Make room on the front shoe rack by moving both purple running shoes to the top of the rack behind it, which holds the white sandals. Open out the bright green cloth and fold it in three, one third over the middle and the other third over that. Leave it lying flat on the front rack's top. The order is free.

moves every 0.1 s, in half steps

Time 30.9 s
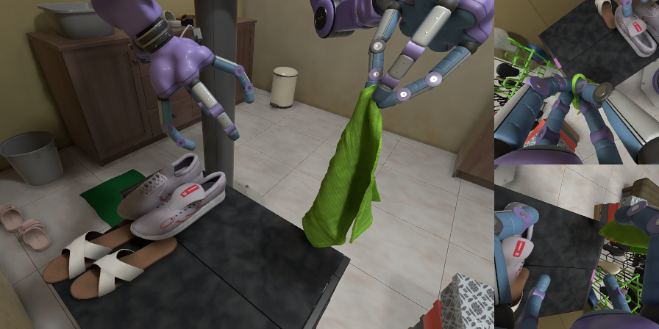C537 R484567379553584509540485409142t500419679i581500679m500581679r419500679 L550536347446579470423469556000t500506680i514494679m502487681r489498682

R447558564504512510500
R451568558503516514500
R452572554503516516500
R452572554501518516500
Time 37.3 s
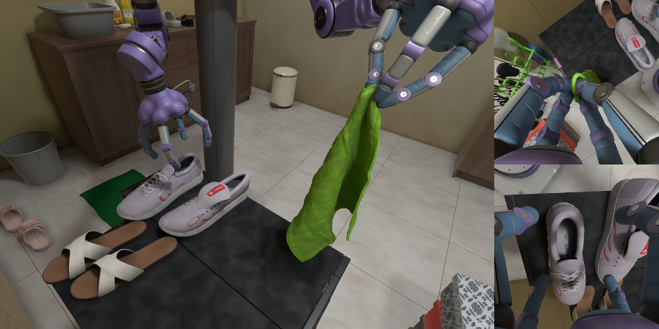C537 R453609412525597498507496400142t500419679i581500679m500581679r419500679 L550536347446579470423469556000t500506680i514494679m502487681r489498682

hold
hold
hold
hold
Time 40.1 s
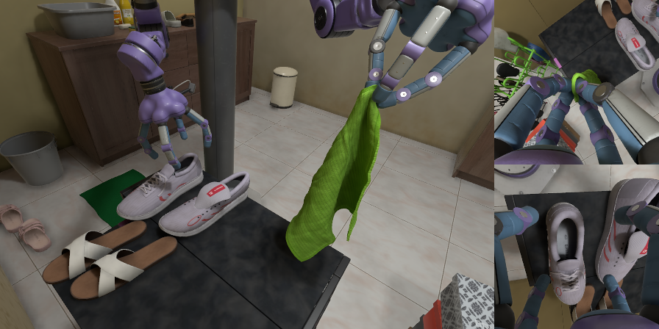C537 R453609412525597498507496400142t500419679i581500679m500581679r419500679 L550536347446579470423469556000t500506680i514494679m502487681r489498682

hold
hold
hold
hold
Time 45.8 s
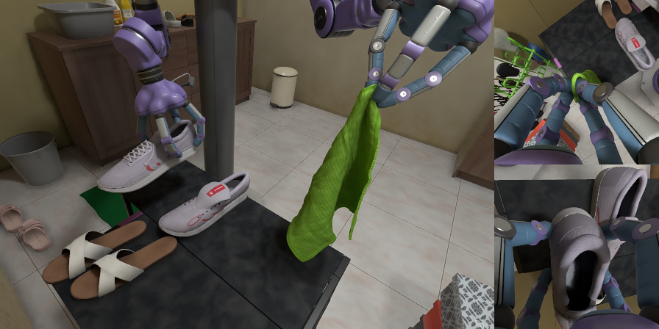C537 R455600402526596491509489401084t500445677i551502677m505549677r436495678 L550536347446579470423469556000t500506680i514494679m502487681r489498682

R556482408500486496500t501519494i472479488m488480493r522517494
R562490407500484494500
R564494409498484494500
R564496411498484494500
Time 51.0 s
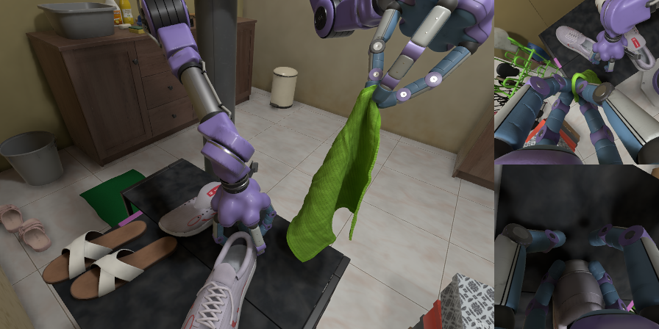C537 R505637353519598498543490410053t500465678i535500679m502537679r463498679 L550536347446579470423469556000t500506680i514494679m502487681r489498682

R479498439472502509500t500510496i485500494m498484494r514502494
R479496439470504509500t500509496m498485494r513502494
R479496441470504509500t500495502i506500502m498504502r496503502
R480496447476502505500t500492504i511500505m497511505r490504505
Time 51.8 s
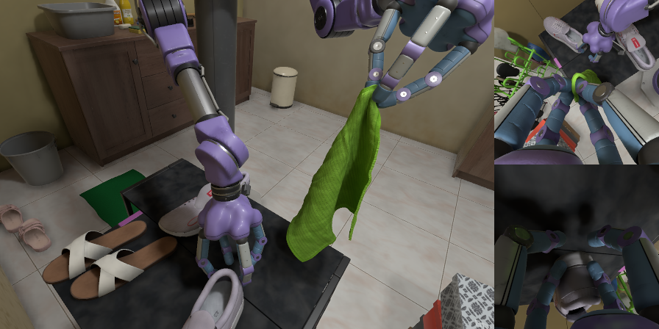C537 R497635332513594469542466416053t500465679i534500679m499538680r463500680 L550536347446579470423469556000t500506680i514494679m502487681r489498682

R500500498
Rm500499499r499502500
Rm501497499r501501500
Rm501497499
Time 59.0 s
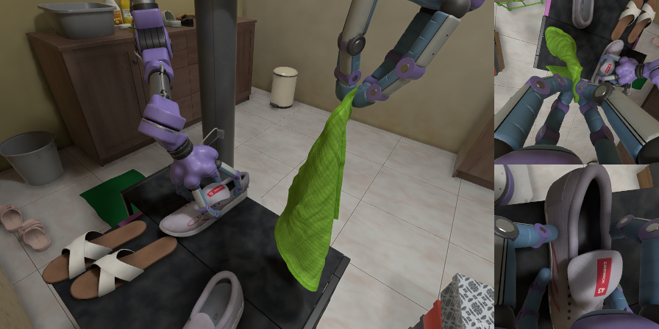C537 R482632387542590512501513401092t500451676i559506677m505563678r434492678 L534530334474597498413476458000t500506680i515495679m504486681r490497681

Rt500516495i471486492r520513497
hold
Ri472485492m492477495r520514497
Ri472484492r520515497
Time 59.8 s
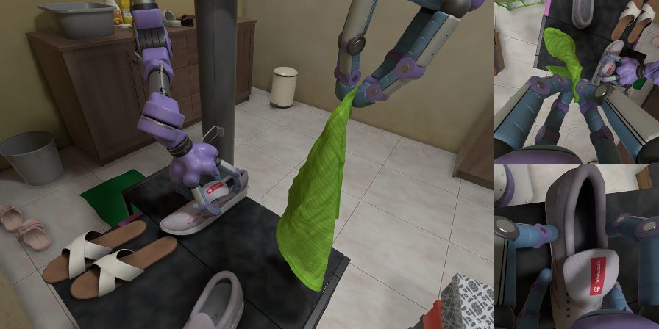C537 R482629387542590512501513401088t500452676i556500677m504560678r435495678 L534530334474597498413476458000t500506680i515495679m504486681r490497681

R501450484
R503446468496498498500t501515495i478487493m491481495
R506452452496494498500
R513464436496490498500
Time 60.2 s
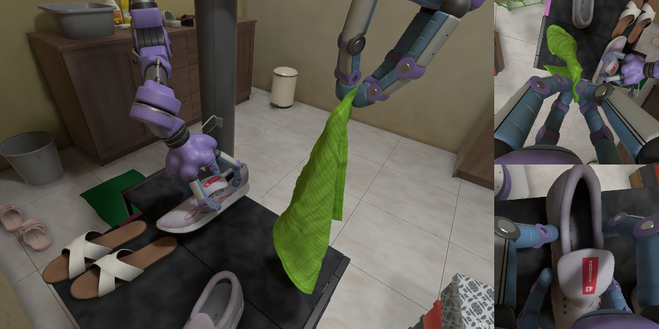C537 R483619379543590511504511401087t500452677i555498677m504558677r437495678 L534530334474597498413476458000t500506680i515495679m504486681r490497681

R517478429496486496500
R515488425496486496500
R505496422496488498500t501515495m490482496r518513497
R491504422496490498500
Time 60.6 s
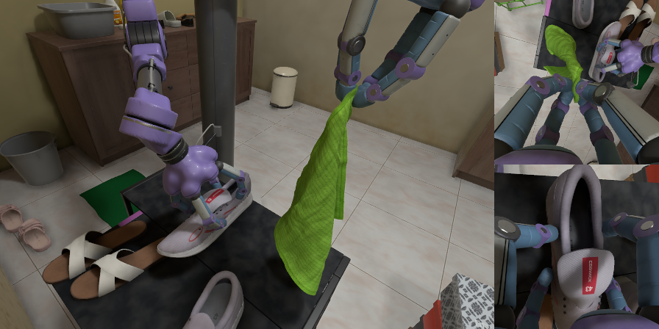C537 R485617363544589514514509401087t500452677i554498677m504558677r437495679 L534530334474597498413476458000t500506680i515495679m504486681r490497681

R477512425496492498500
R471518427496494498500
R473522435496494498500t501515494i478486493m489482495r518512496
R478526451
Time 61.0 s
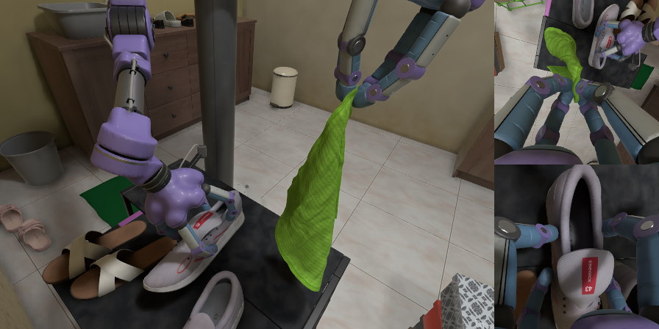C537 R480622348545588516520507402087t500452677i554498677m504558677r437495679 L534530334474597498413476458000t500506680i515495679m504486681r490497681

R485530471
R491532486
R494530494
R498520496498500502500t501516494i479486493m488482495
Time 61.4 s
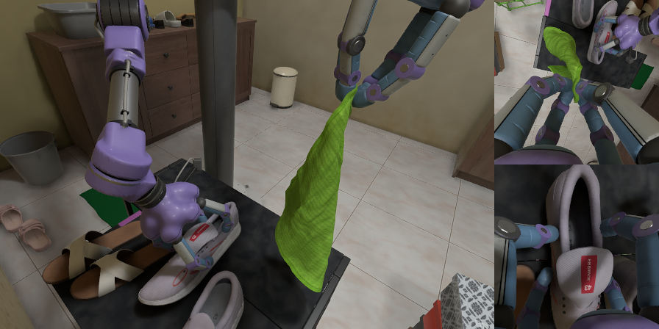C537 R479627345545588516519507402085t500452676i554496677m504557677r437494679 L534530334474597498413476458000t500506680i515495679m504486681r490497681

R496518498t501514495m488483496
R496518500t501514495
Ri477504493m496481496r521507496
hold
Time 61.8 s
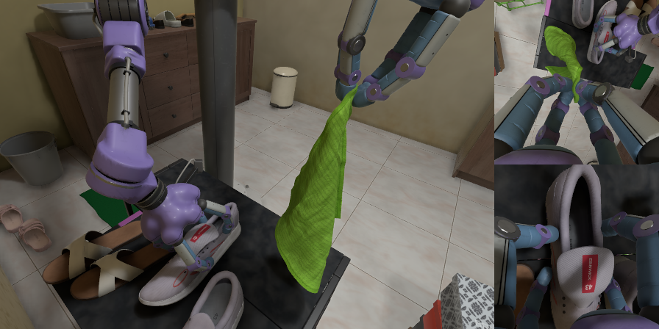C537 R479627345544588516520508402083t500454676i554499677m505557678r438492678 L534530334474597498413476458000t500506680i515495679m504486681r490497681

hold
Ri479495494m493479494r519509496
hold
Ri478493493r518510496
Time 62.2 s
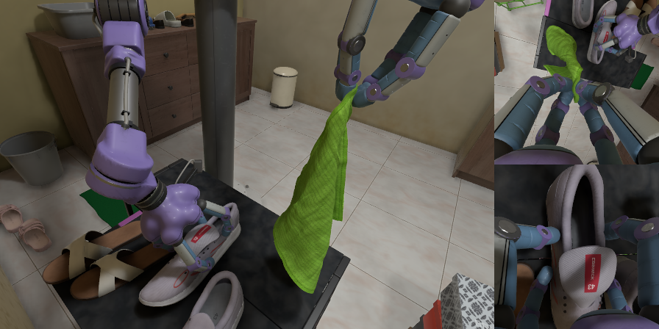C537 R479628345544588516520508402082t500455675i553502676m506557678r440491678 L534530334474597498413476458000t500506680i515495679m504486681r490497681

hold
Ri478491493m492479494r518512496
hold
hold
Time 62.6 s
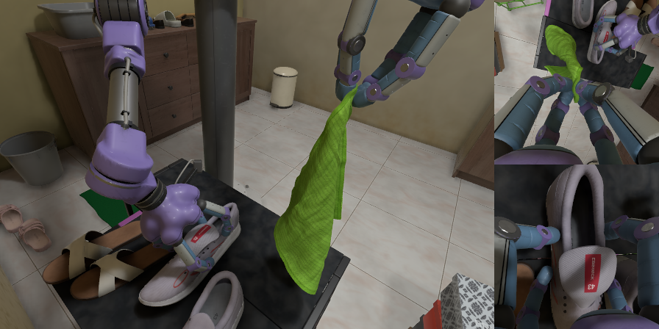C537 R478627345544588516520508402082t500455675i553502676m506557678r440491678 L534530334474597498413476458000t500506680i515495679m504486681r490497681

Ri478490493m491479494r518514496
hold
Ri478488493r518515496
hold
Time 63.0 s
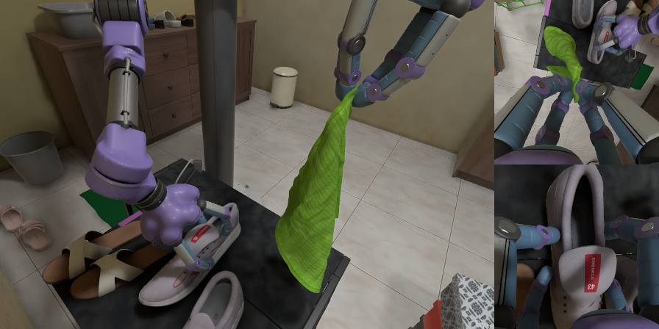C537 R478627345544588516520508402082t500455675i553502676m506557677r440491678 L534530334474597498413476458000t500506680i515495679m504486681r490497681

hold
Ri478487493m490479494r518517496
hold
Ri478486493r518518496
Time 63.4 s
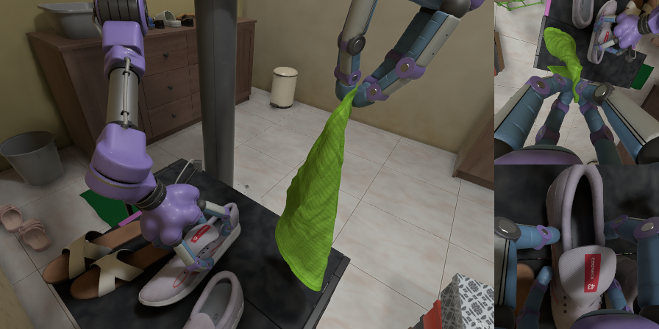C537 R478627345545588516519508402082t500455675i553501676m506557677r440492678 L534530334474597498413476458000t500506680i515495679m504486681r490497681

hold
Ri478485493m489479494r518519496
Rt500508497i483493495m492484496r514509497 L498500498
R498510504t500503499i494496499m497495499r505504499 L494498496500498502500
R498504504t500499500i501500500m500501500r499500500 L490494494500496504500
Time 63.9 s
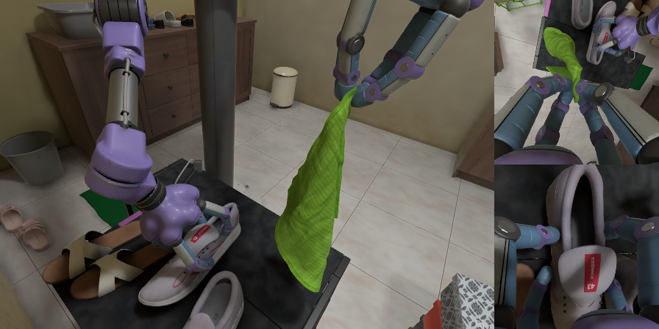C537 R478627345545588516520508402083t500454675i554502677m506557678r440491678 L533530333473596497413475457000t500506680i515495679m504487681r490497681

R500502504t500497500i503500500m500503500r497500500 L482490491498496508500
R500502504t500495500i504499500m499504500r494500500 L474488489497494512500
Rt500475502i518498501m496517500r482505500 L471488487497492514500
R500500502t500466503i532497501m495530500r470505499 L471486485497492514500
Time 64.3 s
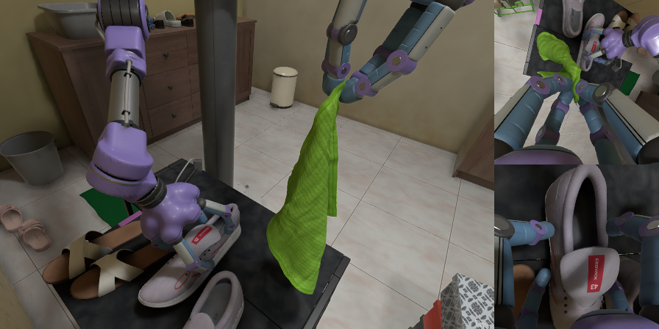C537 R478628345545588515520507402112t500438677i566501678m506570678r428494679 L528527331466594494418467453000t500506680i515495679m504487681r490497681

Rt500473503i532497501m494531500r477508500 L471486485495492514500
R498494498i513499500m493523498r493505500 L471484485495492514500
R496484500i499500500m497500500r505503500 L471486485495494514500
R492468498m500490501 L473486487495494514500
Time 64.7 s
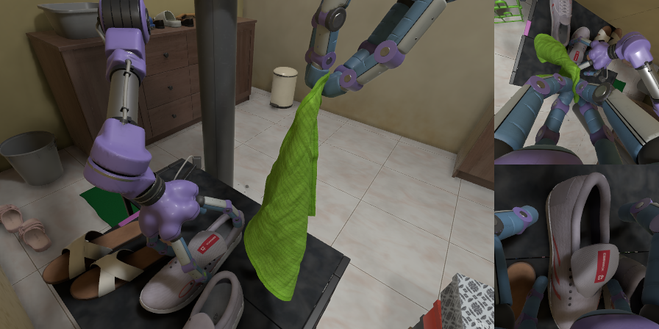C537 R478625345545588515519506402154t500418679i585500678m499592678r416499678 L521524327457590490424458451000t500506680i515495679m504487681r490497681

R486444495i496500501 L480490491498494510500
R482422495m501494501 L488494493500496506500
R492420504m500497500
R509428516 L498500500498500502500
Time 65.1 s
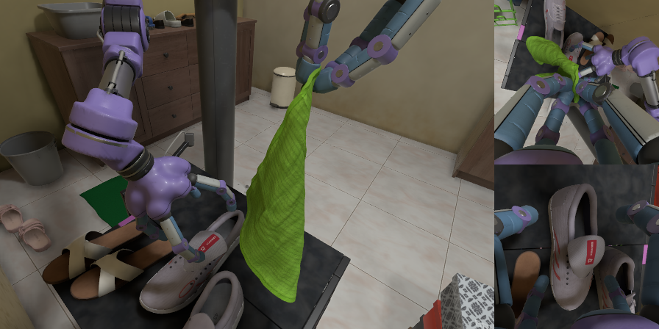C537 R475609345544588514519506402145t500418679i582500679m500583679r417499678 L518523326453588488427454449000t500506680i515495679m504487681r490497681

R535446534504498500500r500501501 L500502500
R554466550506498502500
R563490559512496509500
R563506563517494515500t500505500i495500500m500494500r506500500
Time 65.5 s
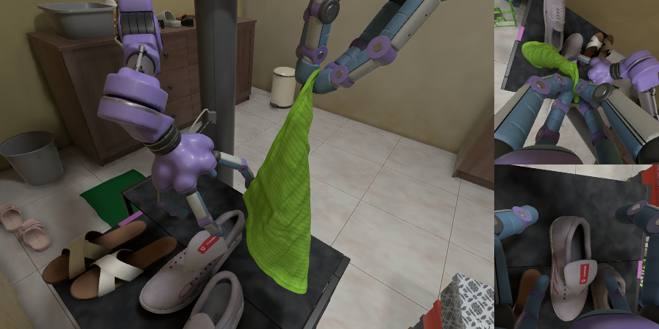C537 R486604356540589519520512403144t500418679i582500679m500582679r417500679 L518523326453587488427454450000t500506680i515495679m504487681r490497681

R561516563521494521500t500511500i489500500m500488500r511500500
R557524563523494523500i489500500m500488500r511500500
R555530560523494521500t500507500i489500500m500488500r512500500
R551536558521494519500t500504500i488500500m500488500r512500500
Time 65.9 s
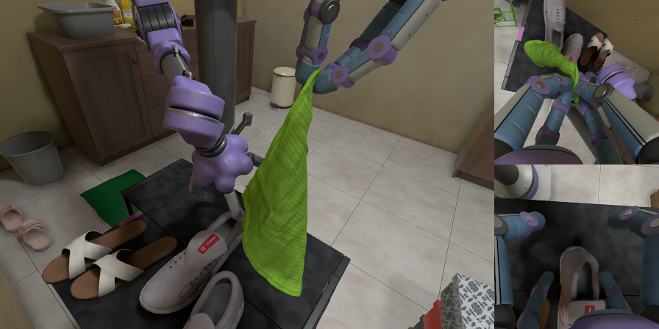C537 R498609370525590536521531407119t500429679i569500679m500568679r431500679 L518523326453587488427454450000t500506680i515495679m504487681r490497681

R544546550515494515500t500510500i488500500m500488500r512500500
R532556539510496508500t500511500i488500500m500488500r512500500
R521550527506498504500t500512500i488500500m500488500r512500500
R511534515t500512500i487500500m500488500r513500500
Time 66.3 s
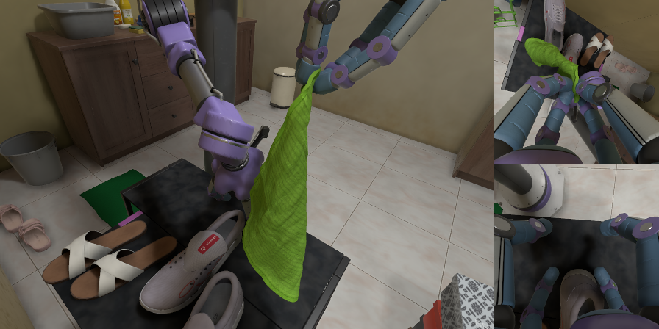C537 R504620378518589543521539410091t500442679i554500679m500553679r446500679 L518523326453587487427454450000t500506680i515495679m504487681r490497681

R506516504t500512500i487500500m500488500r513500500
Rt500513500i487500500m500488500r513500500
Rt500513500i487500500m500488500r513500500
Rt500513500i494500500m500494500r506500500
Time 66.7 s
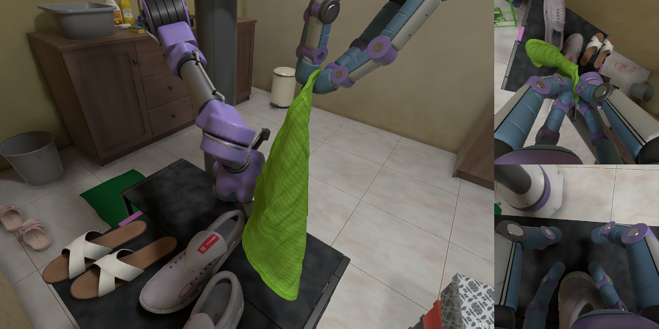C537 R504621378518589542521539410061t500459679i539500679m500539679r461500679 L518523326453587487427454450000t500506680i515495679m504487681r490497681

Rt500506500i494500500m500495500r506500500
Rt500501499i497500499m500498499r503500499
Rt500504498i490500497m500491498r510500497
Rt500501500i498500499m500499500r502500499
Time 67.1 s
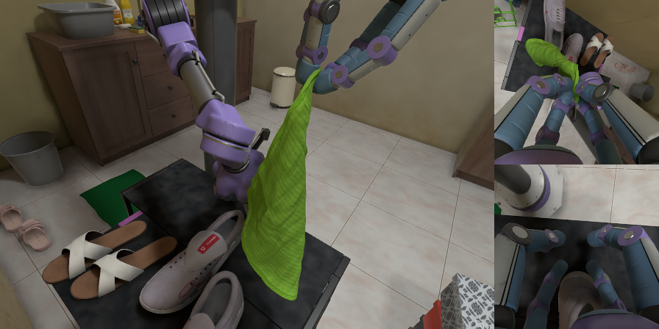C537 R504621378518589542521539410049t500465678i532500678m500533678r468500678 L518523326453587487427454450000t500506680i515495679m504487681r490497681

Rt500504499i495500498m500495498r505500498
Rt500500501i503500501m500502501r497500501
hold
hold
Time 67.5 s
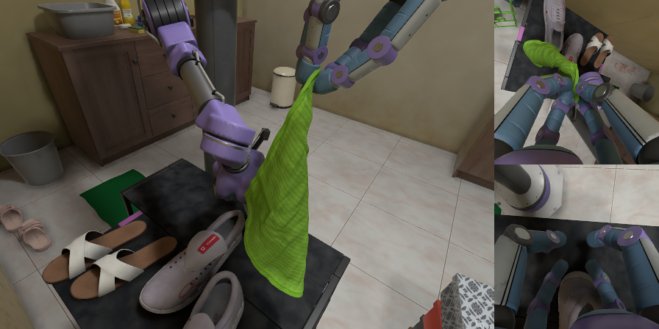C537 R504621378518589542521539410049t500466679i534500678m500534678r466500678 L518523326453587487427454450000t500506680i515495679m504487681r490497681

hold
hold
R498508500498500502500
R498520498496500502500
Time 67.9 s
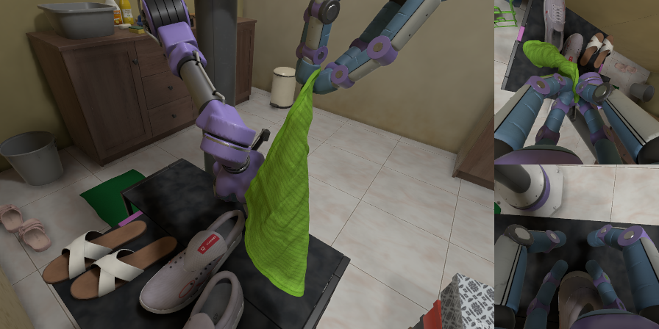C537 R504622378518589542521538410049t500465679i534500679m500535679r466500678 L518523326453587487427454450000t500506680i515495679m504487681r490497681

R496536496492502502500
R494548492486504501500
R492552492484502503500
R492548490486502503500
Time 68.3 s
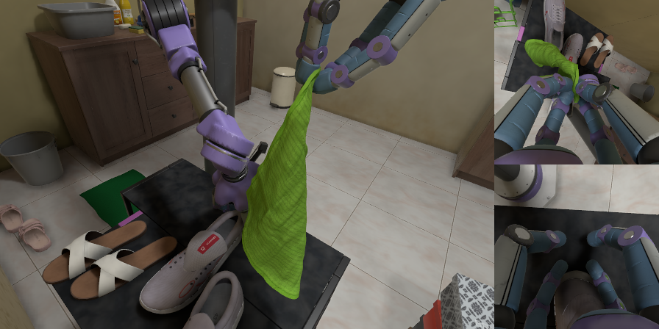C537 R503632376517593533519530407049t500466679i534500679m501535679r466500678 L518523326453587487427454450000t500506680i515495679m504487681r490497681

R489536483486502505500
R483522479486502509500
R481510475487500511500
R477506469487500511500m498500500
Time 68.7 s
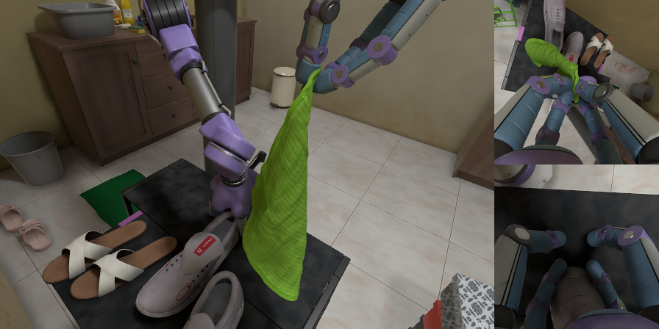C537 R500636372510596524517522404050t500466679i534500679m501535679r467497678 L518523326453587487427454450000t500506680i515495679m504487681r490497681

R474504463485500511500
R470502459481500511500r498504501
R468502455479500513500m498500500r498505501
R466504454479500513500r498505501
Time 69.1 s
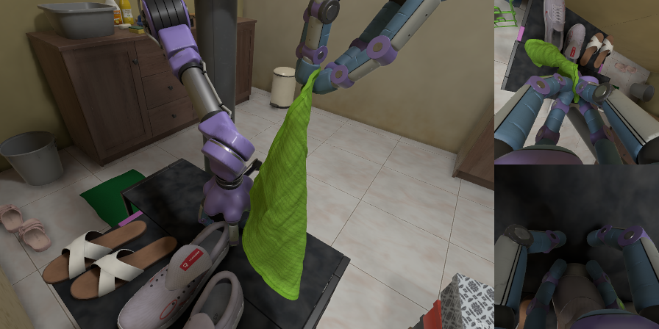C537 R493637362501599512515511402050t500465679i534500679m500535679r466498679 L518523326453587487427454450000t500506680i515495679m504487681r490497681

R466504454479500511500r498505501
R464504454480498509500
R466502454480498507500
R468500457482500505500r499504500
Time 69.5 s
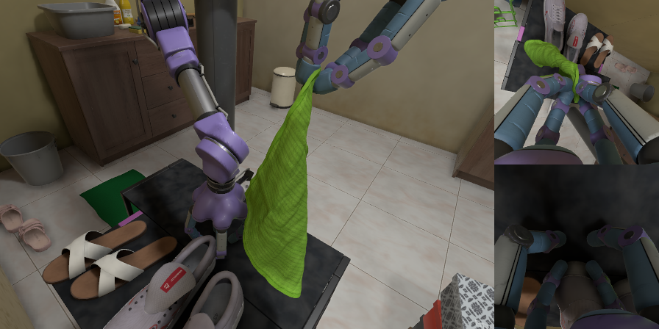C537 R485638352495600497516498401050t500465679i534500679m499535679r465500679 L518523326453587487427454450000t500506680i515495679m504487681r490497681

R472500461486500503500m500499500
R475500467490500502500
R483498475r499502500
R491498486
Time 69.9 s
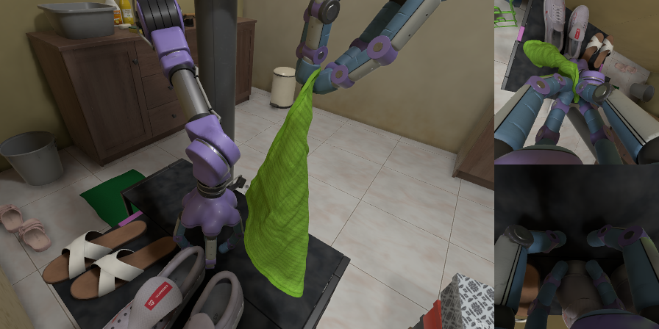C537 R481638346494599492516493402050t500465679i534500679m500535679r465502679 L518523326453587487427454450000t500506680i515495679m504487681r490497681

R496500494r500501500
Rr499500500
Rr500499500
hold
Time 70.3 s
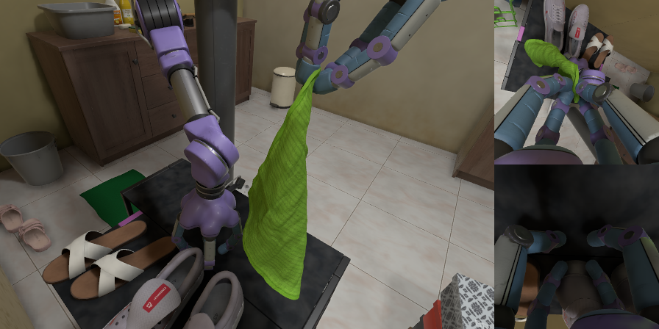C537 R480638345494599492516493402049t500465679i534500679m500534679r464501679 L518523326453587487427454450000t500506680i515495679m504487681r490497681

Rr501499500
hold
Rr501499500
hold
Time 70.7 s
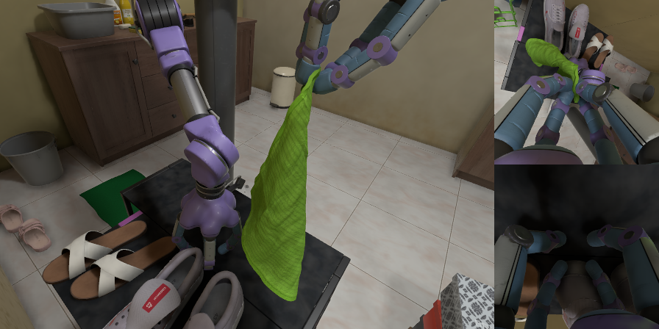C537 R480638345494599492516493402049t500465679i534500679m500534679r465500679 L518523326453587487427454450000t500506680i515495679m504487681r490497681

hold
hold
hold
hold
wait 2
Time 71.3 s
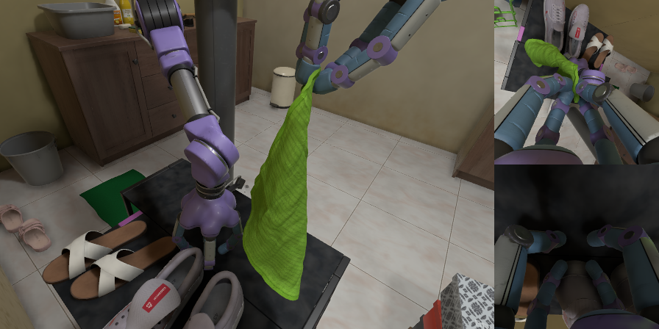C537 R480638345494599492516493402049t500465679i534500679m500534679r465500679 L518523326453587487427454450000t500506680i515495679m504487681r490497681

hold
hold
hold
hold
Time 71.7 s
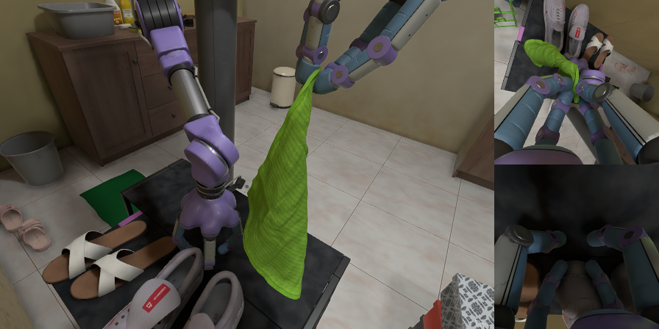C537 R480638345494599492516493402049t500465679i534500679m500534679r465500679 L518523326453587487427454450000t500506680i515495679m504487681r490497681

hold
hold
hold
hold
hold
